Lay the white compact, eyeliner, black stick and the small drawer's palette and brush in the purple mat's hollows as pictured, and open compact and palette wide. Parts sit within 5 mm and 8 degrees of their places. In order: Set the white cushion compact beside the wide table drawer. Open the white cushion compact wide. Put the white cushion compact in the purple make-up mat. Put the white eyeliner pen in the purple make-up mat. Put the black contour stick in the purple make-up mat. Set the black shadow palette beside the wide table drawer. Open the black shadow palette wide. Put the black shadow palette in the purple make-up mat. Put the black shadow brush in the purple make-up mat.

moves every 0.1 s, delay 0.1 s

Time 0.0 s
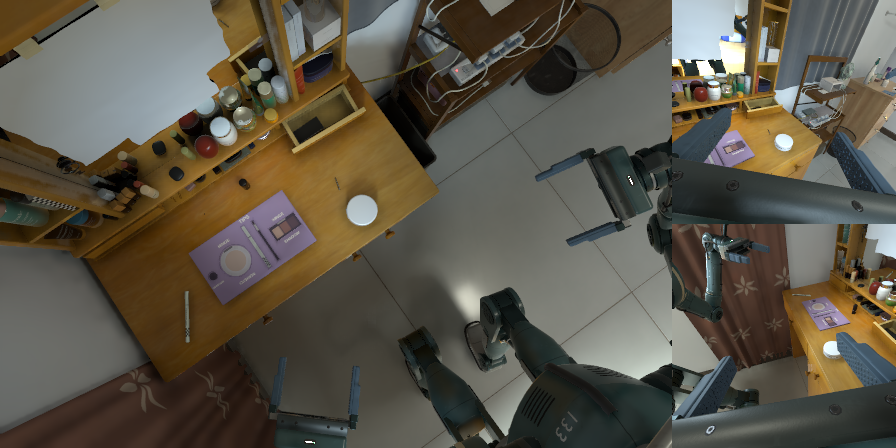C584 R597691274415536461456491589110e679732269 L500694211512518598599501488110e518751137

hold
L506504504500502500500
L515511511500505500500
L528521521501508499500
L538528529501512499500
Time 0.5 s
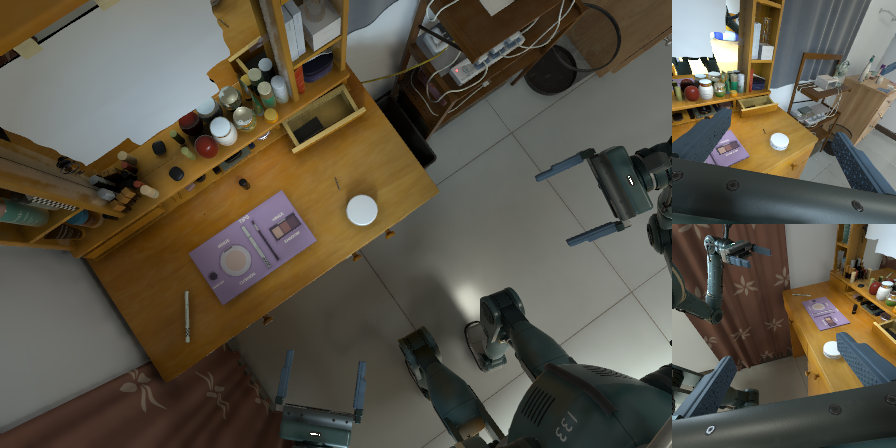C584 R597691274415536461456491589110e679732269 L504696215516517597599501483110e520752138

L545533533501514499500
L547535534501515499500
L547535534501515499500
L547535534501515499500e527513513
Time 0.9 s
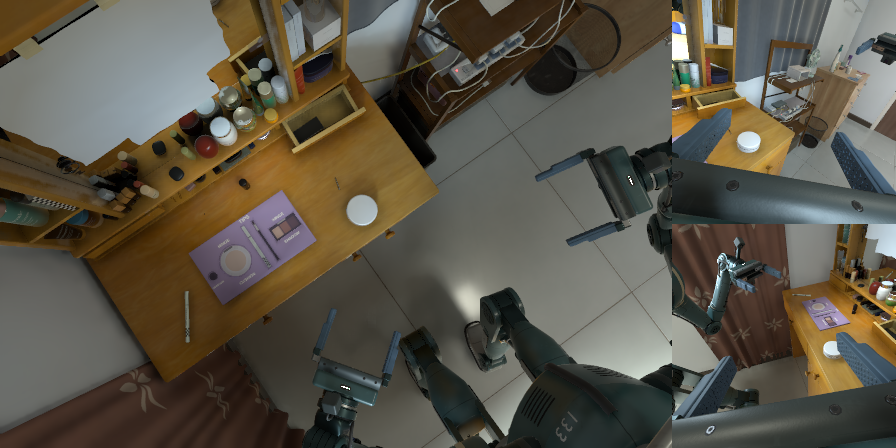C584 R597691274415536461456491589110e679732269 L522710228536515592593500464110e531759141

L547536534501514499500e526512515
L548536534501515499500e523510515
L547536533500515499500e519507516
L547535533500515499500e517505518
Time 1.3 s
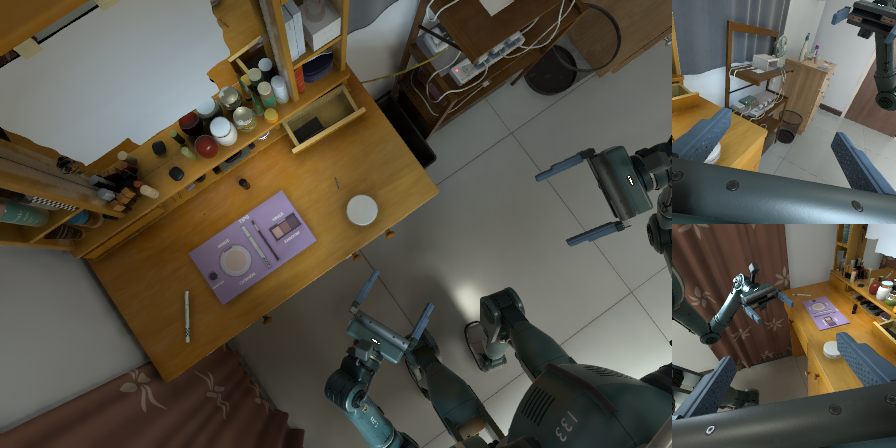C584 R597691274415536461456491589110e679732269 L542724243555512583583499445110e541764147

L547536533501515500500e515505521
L546536533501515500500e513504523
L545536533501514499500e512503526
L544535532500514499500e511501528
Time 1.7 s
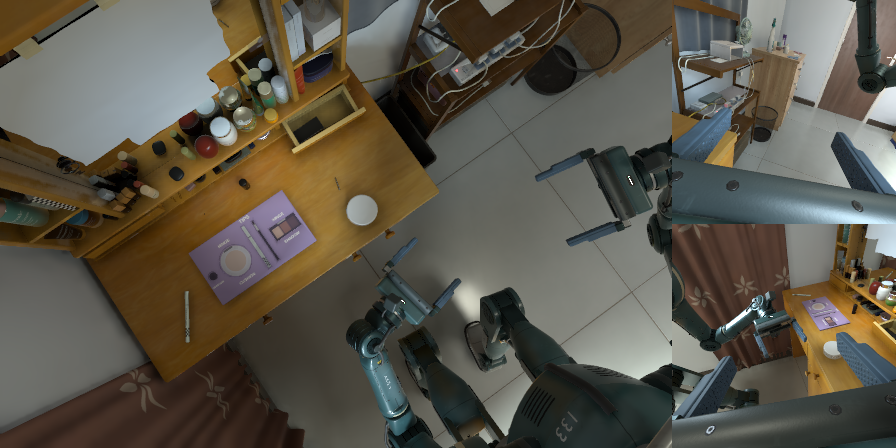C584 R597691275415536461456491589110e679732269 L561738256571510569570500428110e548766155

L537530526500512500500
L527522519500509500500
L515513511500505500500
hold
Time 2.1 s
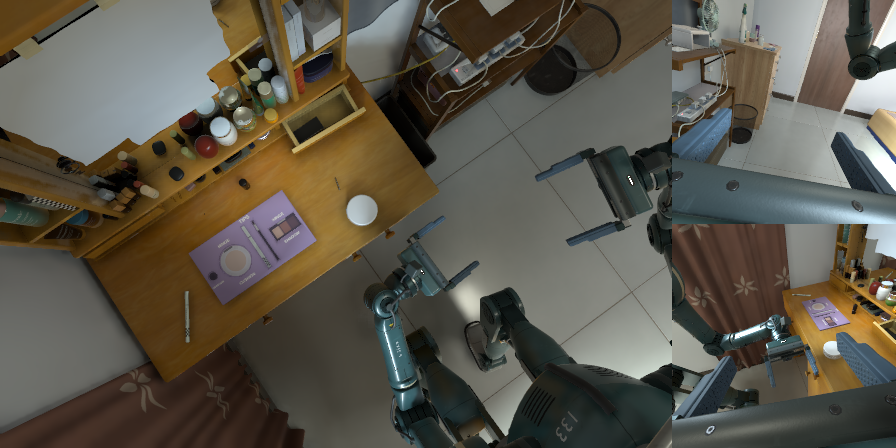C584 R597691275415536461456491589110e679732269 L576748266581509558558500418110e552766165

L500502501
hold
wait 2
B500500501
B503502507
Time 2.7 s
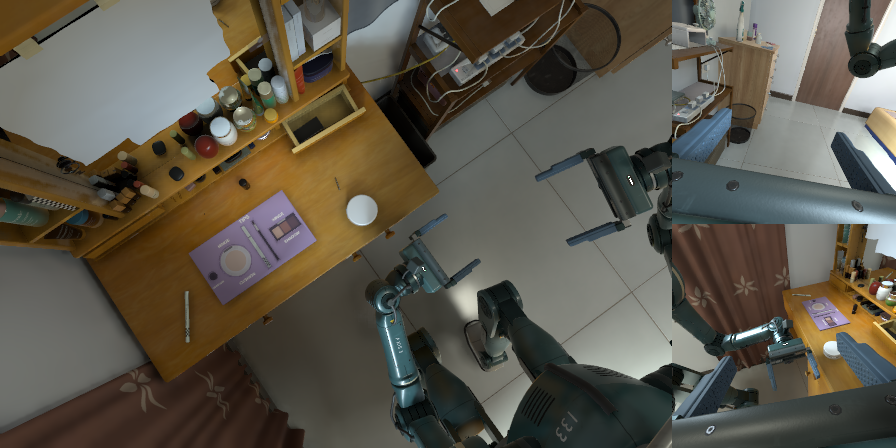C584 R597691275415536461456491589110e679732269 L576749267582509557557500418110e552766167

B508505518
B514509532
B518512544
B522515555
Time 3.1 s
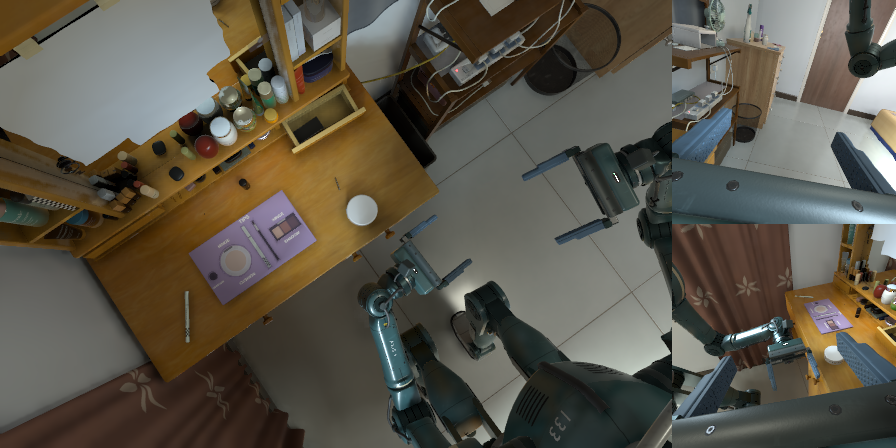C584 R589691275417536457452491587110e672732274 L569749267579509561561500421110e549766165

B526518564
B529520571
B531522576
B532523579
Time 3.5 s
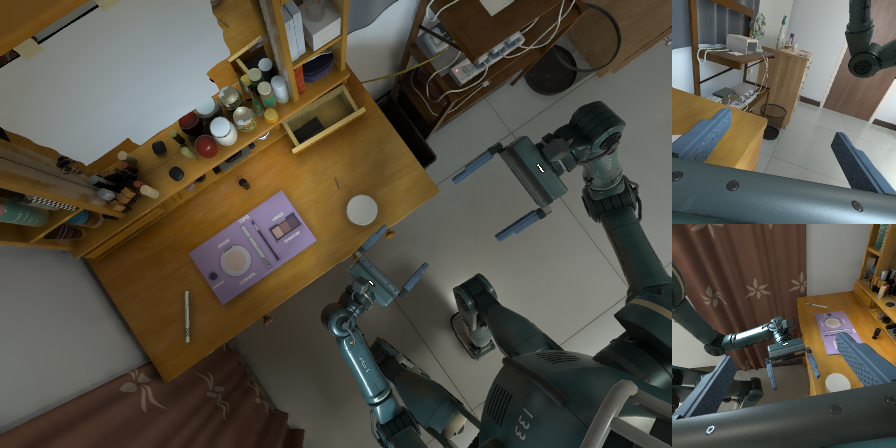C584 R560691274426536443437491577110e641732287 L541749262567509574574500433110e540766159

B532523580
B531522578
B530521575
B528520569
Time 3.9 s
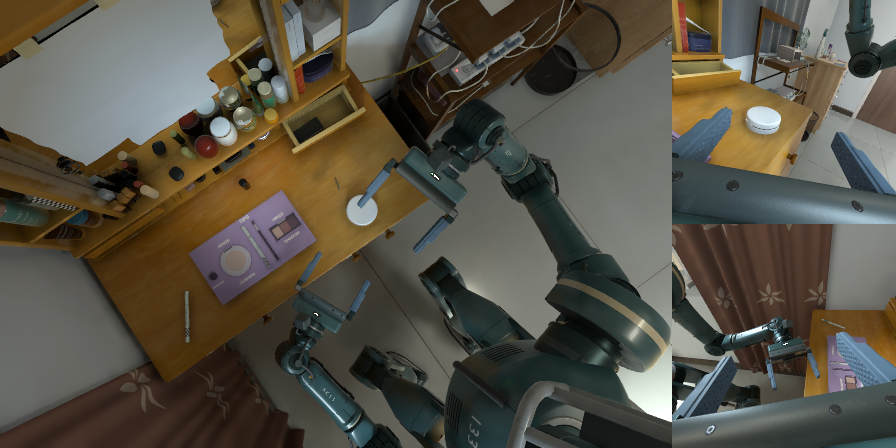C584 R523691265441536428421491560110e599732297 L507749249548509587588500452110e530766148

B525518561
B521515552
B517511542
B512507530
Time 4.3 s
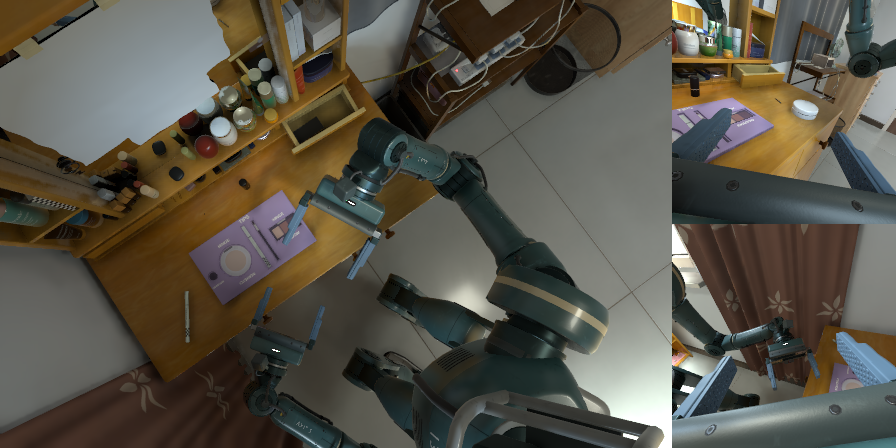C584 R495691252455536418411491545110e565732297 L483749234531509595595500469110e524766139

B506504516
hold
hold
hold
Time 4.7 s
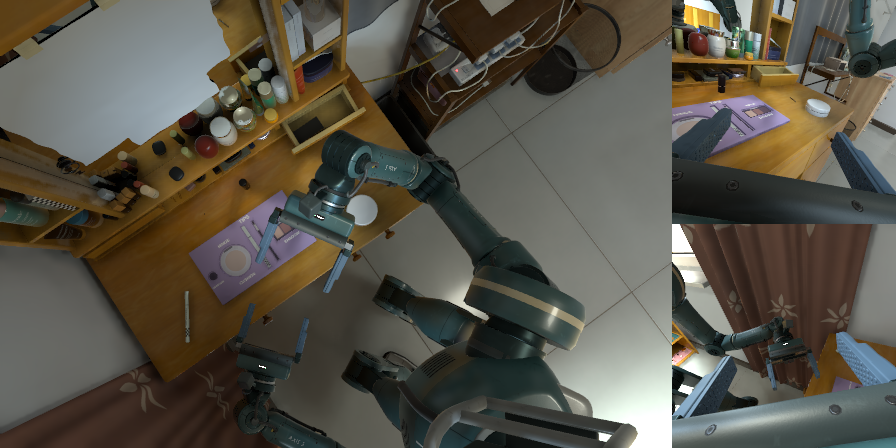C584 R487691247460536416409491540110e554732296 L476749228526509596597500474110e522766135

hold
hold
R505510508
R511522517500500499497
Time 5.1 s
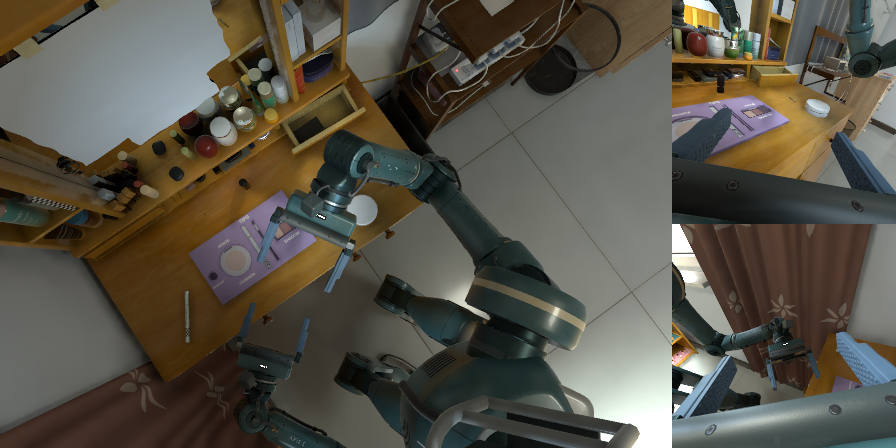C584 R488691247460536416409491540110e555732296 L477749228526509596597500474110e522766135

R519535528501500498500
R523543534501500498500
R525549538501501498500
R526550538501501498497e544516494
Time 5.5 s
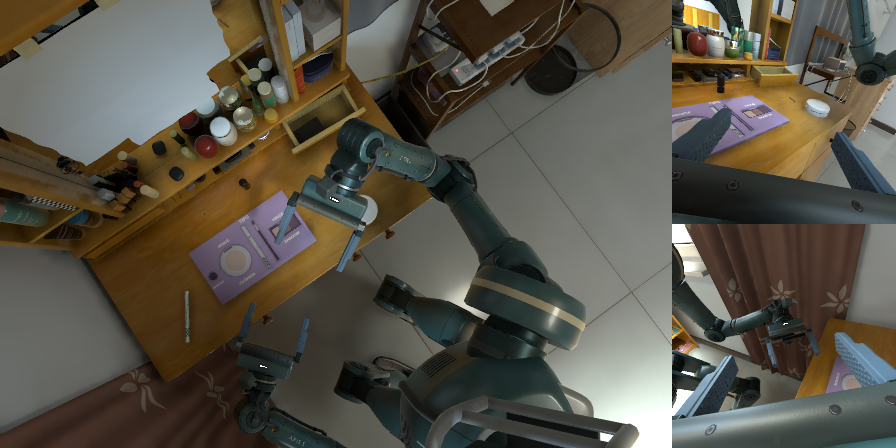C584 R494704258460537416409493540107e568738297 L476749228526509596597500474110e522766135

R526550538501500497500e539513493
R526550538501500497500e538505497
R525550539501500497500e540496502
R525550539502500497496e538490505
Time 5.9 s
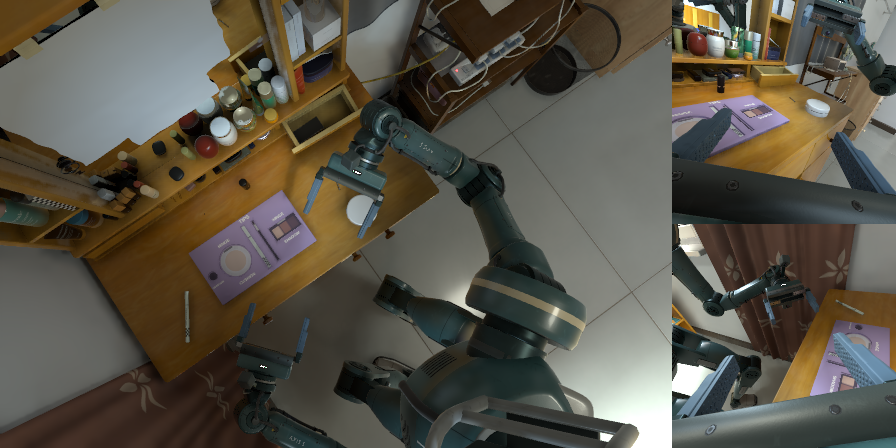C584 R505725274461539417409496541104e586743295 L476749228526509596597500474110e522766135

R526550539e532488505
R526550538501500498500e526487506
R525549538501500497500e516489504
R523547536502500497500e511487507
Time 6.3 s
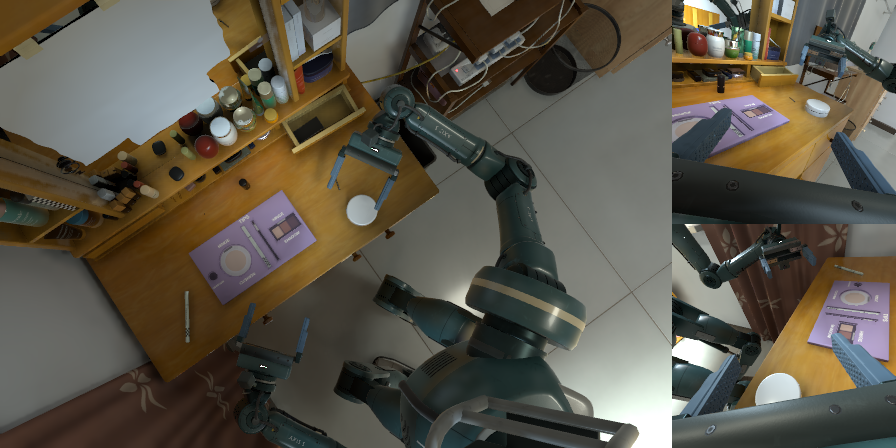C584 R516746290462541417409498541100e600739297 L476749228526509596597500474110e522766135

R518537528e506489506
R513525520501501499497
R507512510501500499497
R502505503501500499500
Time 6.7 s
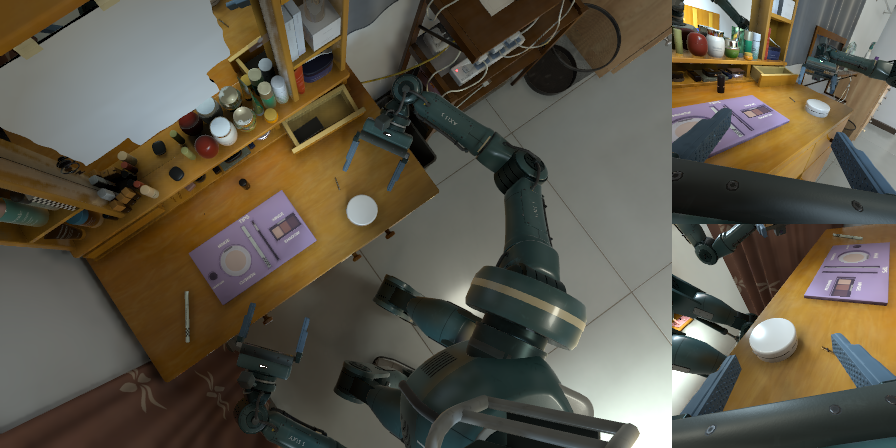C584 R524762302462543418409500542098e602735299 L476749228526509596597500474110e522766135

hold
hold
hold
hold
R504499496500507500500
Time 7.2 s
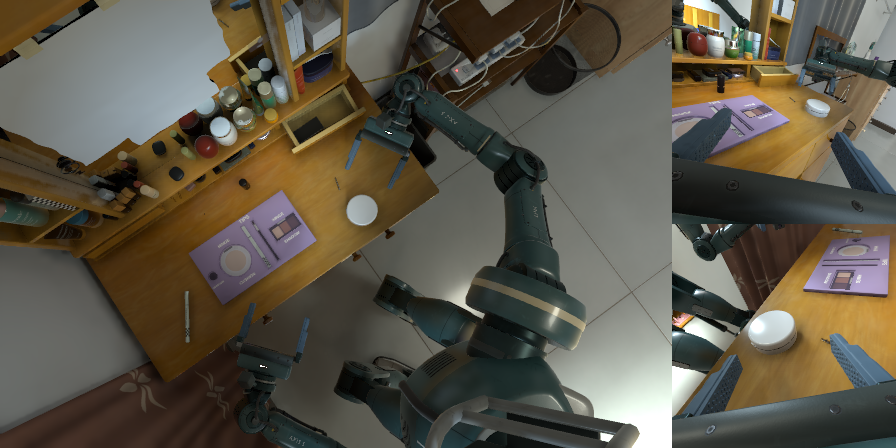C584 R525763303463544418409500542097e602735299 L476749228526509596597500474110e522766135

R508498491500515500500
R513497486500522500500e549509470
R516496484499527500500e552513457
R518496484499529500500
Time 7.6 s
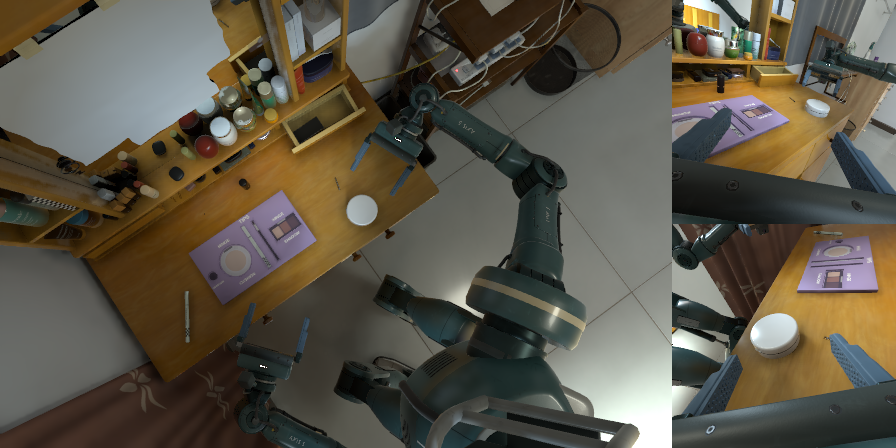C584 R528762300448544427418500558097e615736293 L477749228526509596597500474110e522766135

R519496485500529500500
R519497485500529500500
R519497486500528501500e531510431
R516497489500523501500e520508440
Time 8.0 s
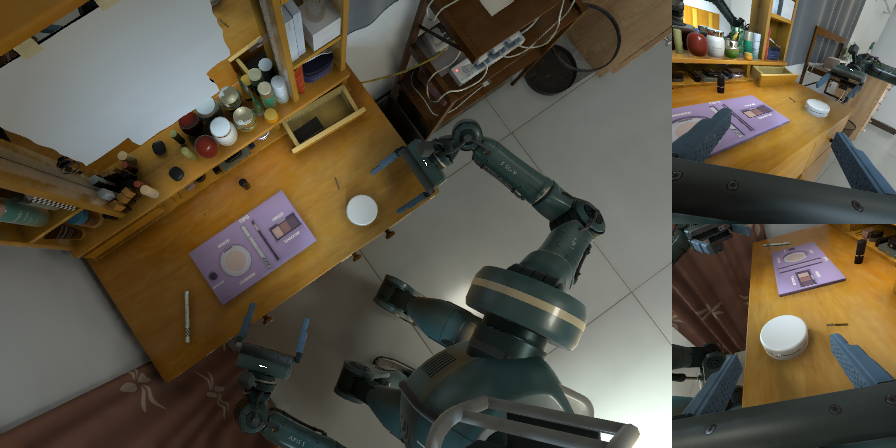C584 R535761293423544455450500586097e635740270 L476749228526509596597500474110e522766135

R512497493499516500500e512503457
R506498496499508500500e506499479
R502500498500503500500
hold
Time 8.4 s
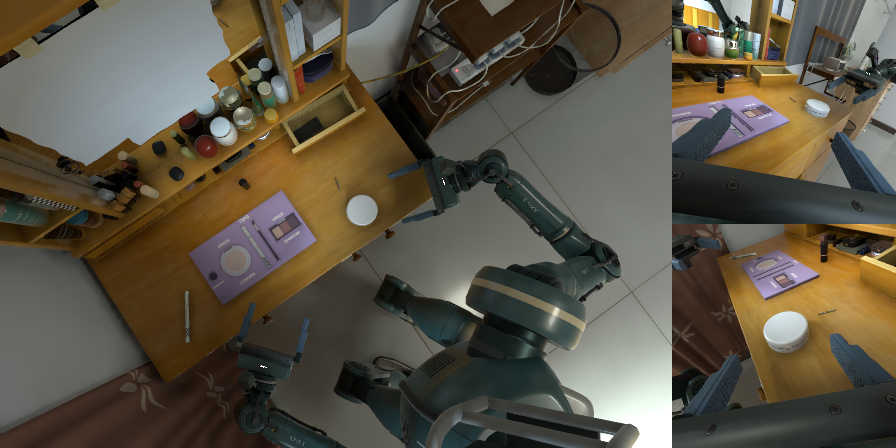C584 R541759290413544476473500596097e641741251 L476749228526509596597500474110e522766135

hold
hold
hold
R493501498503492496500
R486502497507484492500
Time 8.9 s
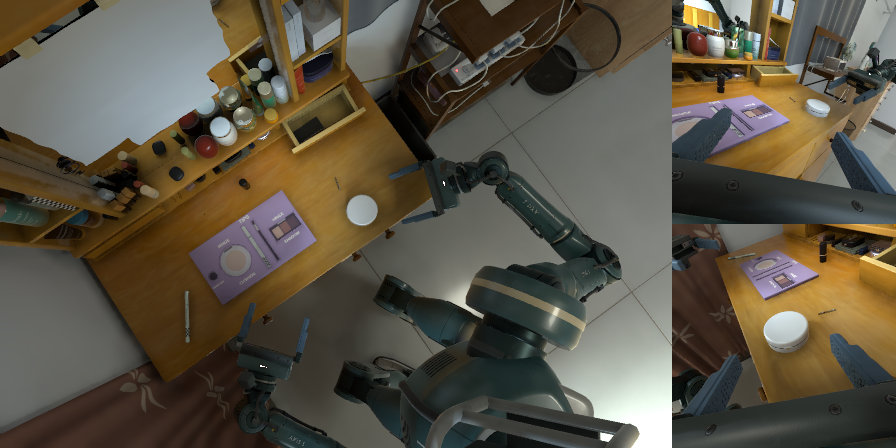C584 R541760290414544476473500596097e642741250 L476749228526509596597500474110e522766135

R480503496510477488500
R478503494511473486500
R478503495512471484500
R479503496512472485500
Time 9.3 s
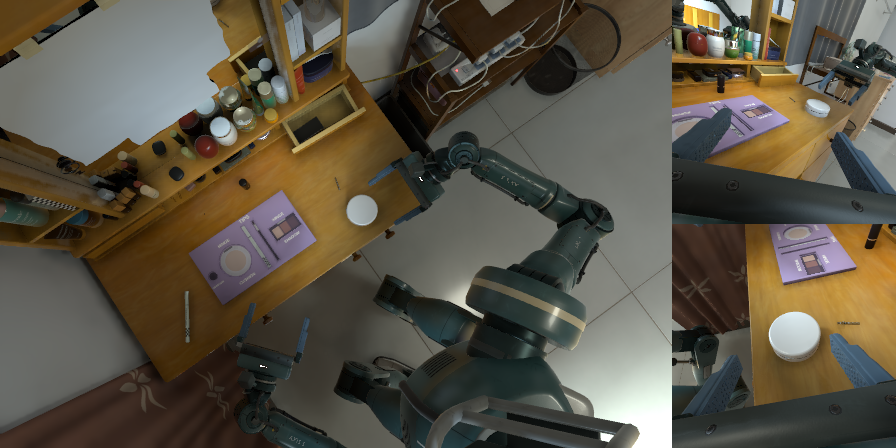C584 R532761288435563457441495581097e636736274 L476749228526509596597500474110e522766135

R483503498511475487500
R486503498510478489500
R489505499509482490500
R489511498506487493500
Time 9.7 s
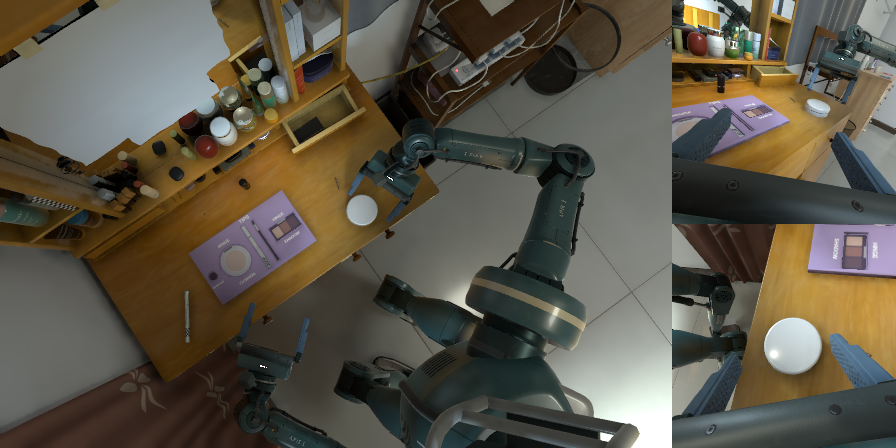C584 R525762287465580450416497554097e620723299 L476749228526509596597500474110e522766135

R490517496504492496500
R492520493502496498500
R495519493
R497512496
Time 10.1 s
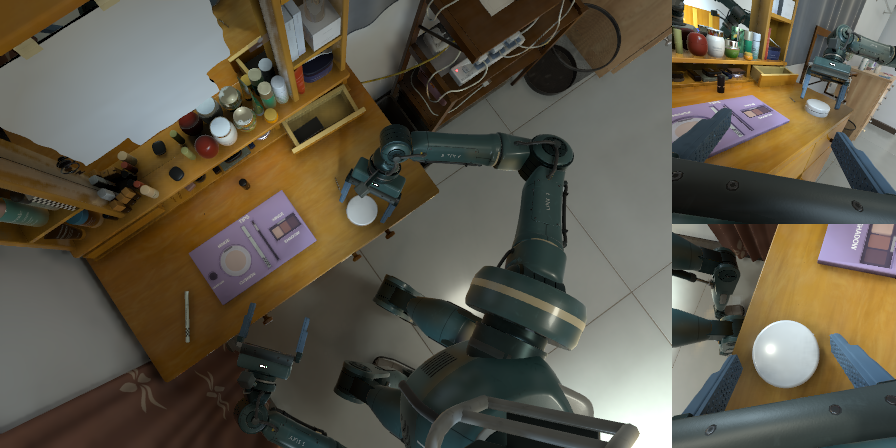C584 R521769285476584451411500545097e610723304 L476749228526509596597500474110e522766135

hold
hold
R500500500500500500469
hold
hold
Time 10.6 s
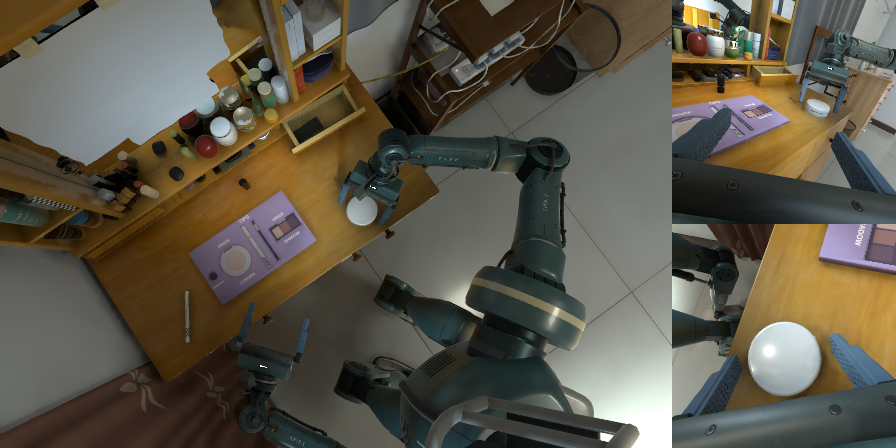C584 R521771284476584451411500545097e609725303 L476749228526509596597500474110e522766135

hold
hold
hold
hold
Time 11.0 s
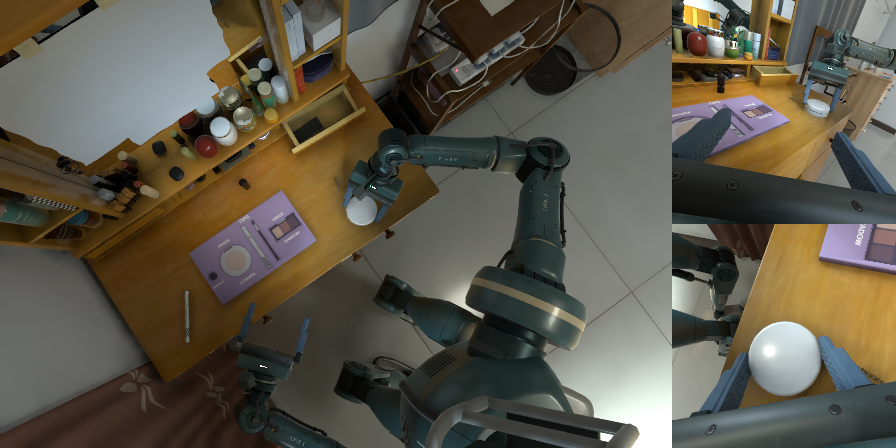C584 R521771284476584451411500545073e609725303 L476749228526509596597500474110e522766135

hold
R501488500500500500490 L507500490501500500500
R500475498 L515501478502501500500
R495463491500502500500 L521507464502502499500
R489461481500505500500 L522515455503502499500e531500469
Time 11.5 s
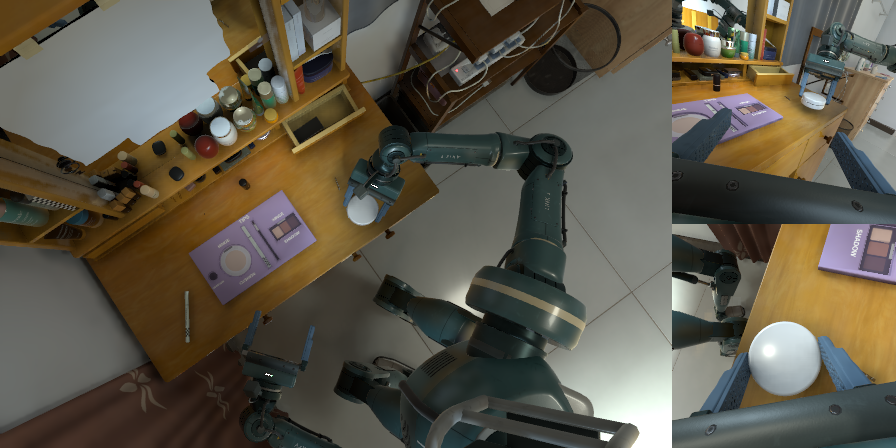C584 R521765284475584452411500545073e609723304 L480750222526507596596500474110e526767132

R481472467500509500500 L515529454504502498500e530498472
R474486454499512500500 L506539460504503498495e519497480
R469494447499513501500 L498542478504502499500e505499493
R469494446499514501500 L495538497503502500493e497501505
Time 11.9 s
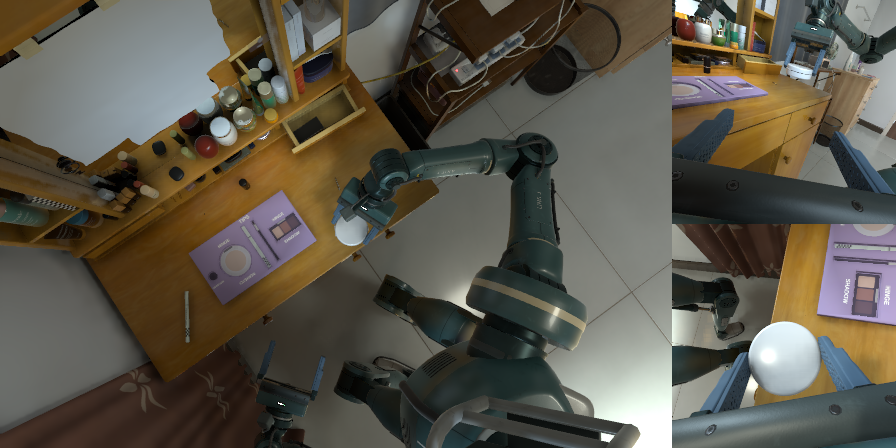C584 R512755269469584455418500557073e603725305 L485762205529502596596500471105e537766121

R469494447499514500500 L495529515
R469496448499514500500e448533479 L494521525500500500496
R470500448500514500500 L495515527
R472503450500514500500 L496511523499500500500
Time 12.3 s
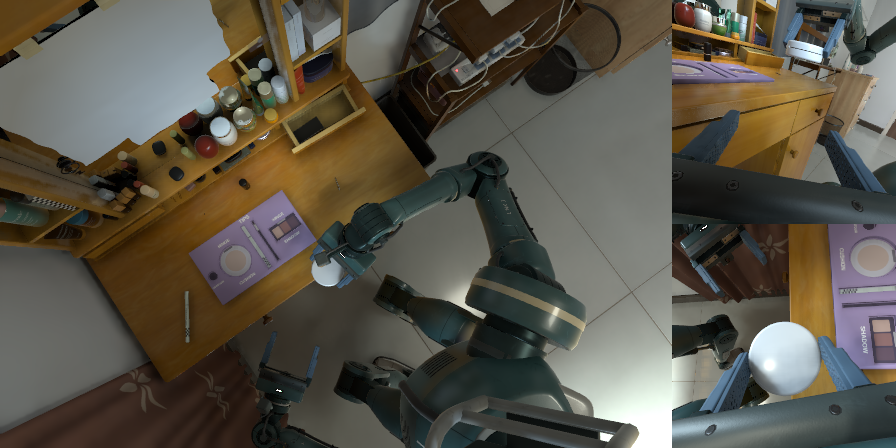C584 R499753246461584462431500572073e584738299 L483774211530499595595500470094e534767125

R476506457500511500500 L498506513
R479510464499507500500
R481513467499504501500
R482515468500503501500 L500500500
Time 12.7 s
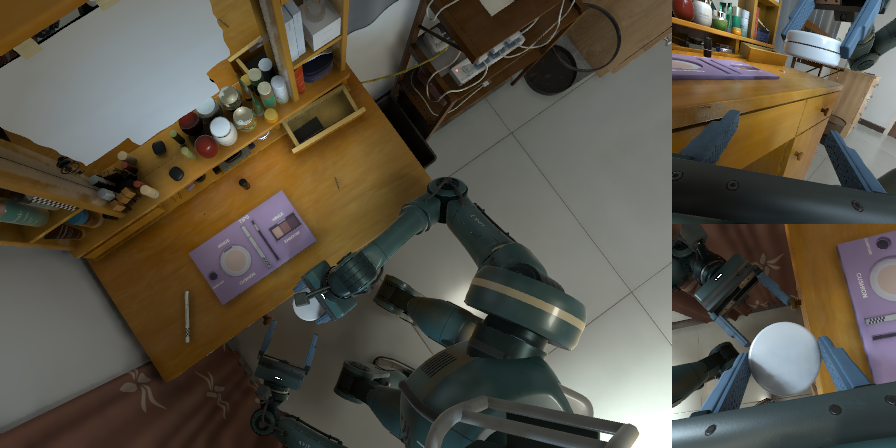C584 R489756229456584468441501581073e566747288 L482776216530500595595500470094e532767129

R483517469500503500500
R484518471500503500500
R487516476500503500500
R490513481
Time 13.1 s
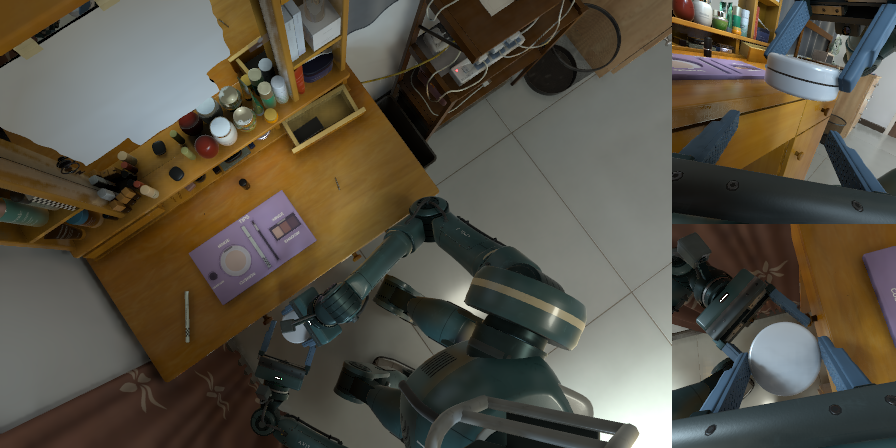C584 R482764216455584470445500583073e558751277 L482776216530500595595500470094e532767129

R494507489499501500500e497505488
hold
hold
hold
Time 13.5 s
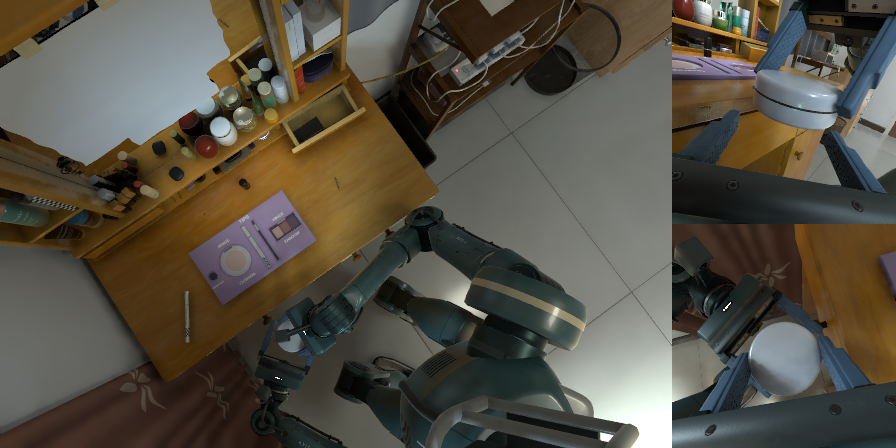C584 R480766212454584470446501584073e556754272 L482776216530500595595500470094e532767129

hold
R498505499501500500500 L500498500
R497510497 L500496500
R498513497
R499511499
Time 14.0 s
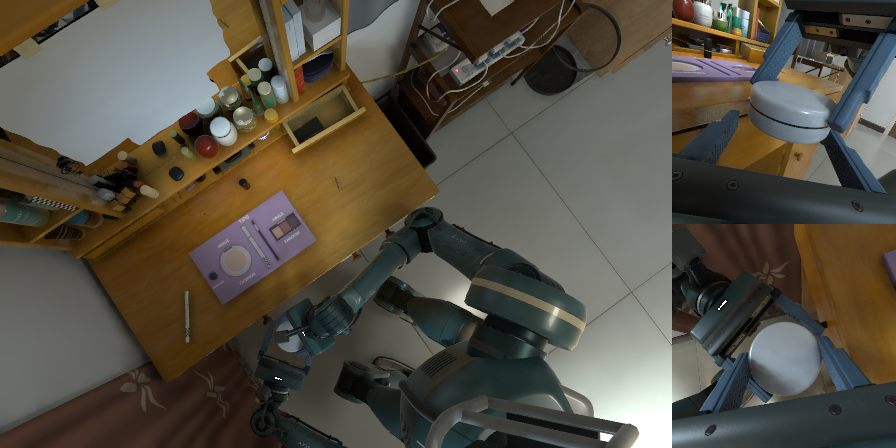C584 R479769211454584471446500584073e556754272 L482775216530500595595500470094e532767129

R500507500
hold
L500499500
L500499500500500500460
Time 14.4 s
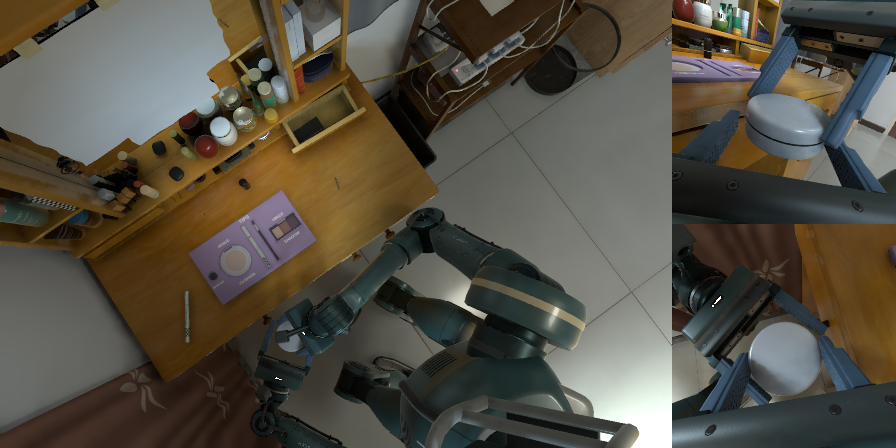C584 R479771211454584471446500584073e558754272 L482775216530500595595500470094e532767129

L500500500500500500460
L500500500500500500460
L500500500500500500460
L500500500500500500460
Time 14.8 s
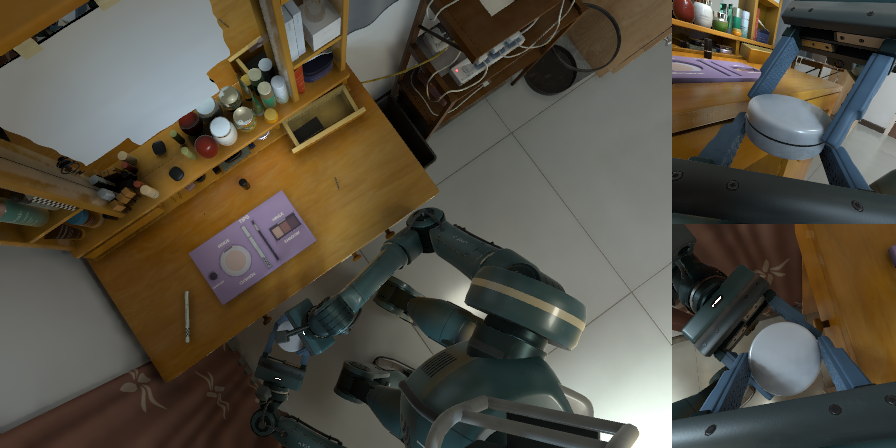C584 R479771211454584471446500584073e558754272 L482775216530500595595500470073e532767129

L500500500500500500490
L500500500500500500490
L500500500500500500490
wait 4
R500500500500500500510
R500500500500500500504
hold
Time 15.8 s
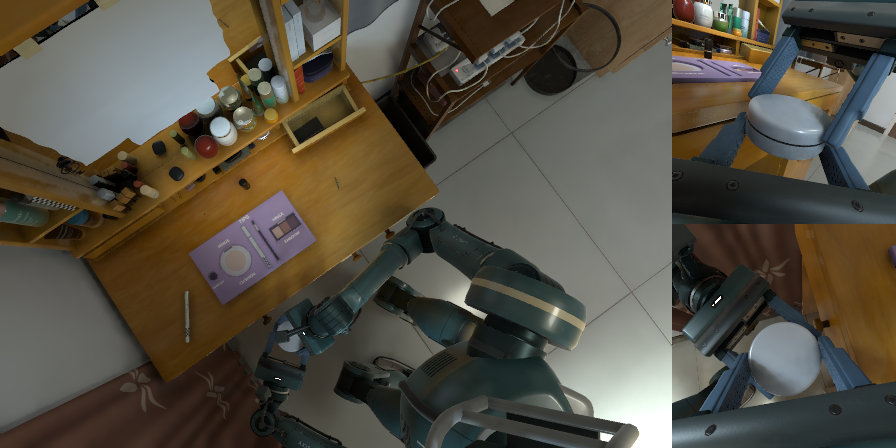C584 R479771211454584471446500584078e558754272 L482775216530500595595500470072e532767129

hold
R500500500500500500511
hold
hold
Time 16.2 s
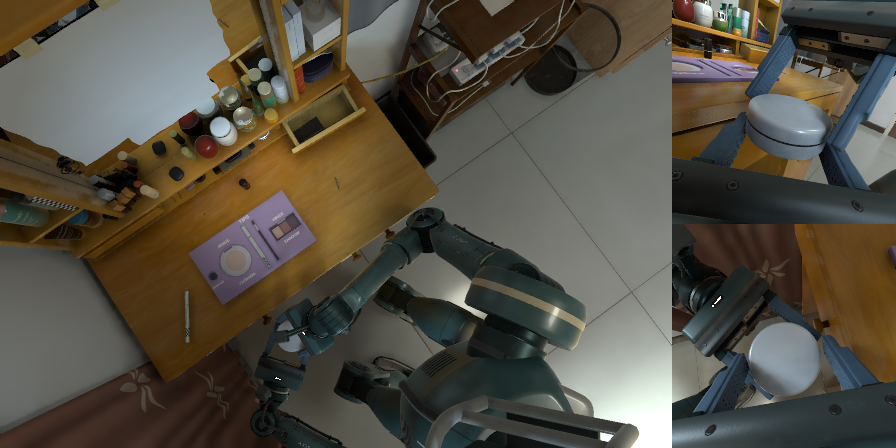C584 R479771211454584471446500584086e558754272 L482775216530500595595500470072e532767129

hold
R500493500
R500482500
R503477499500506499490
R509482499500516497500
